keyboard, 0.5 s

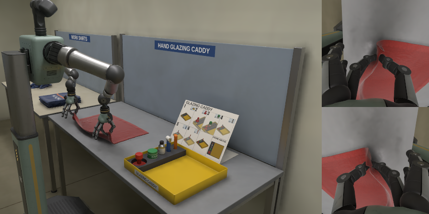R -344 696 1624, 1 100 1, -84 2 -55, 1, tips 0 -22 143, 23 78 145, 0 -3 144, -23 80 144. L -678 696 2019, 1 100 0, 65 0 76, 0, tips 0 16 144, 23 -79 145, 0 -1 145, -23 -79 144. Base. Camera 772, 0 30 95, 100 -1 0

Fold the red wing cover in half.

R> d53 r50 w50 i1 l1 x1 ring 0 -1 1 L> d53 r49 w55 i1 e1 l1 ring 0 1 1
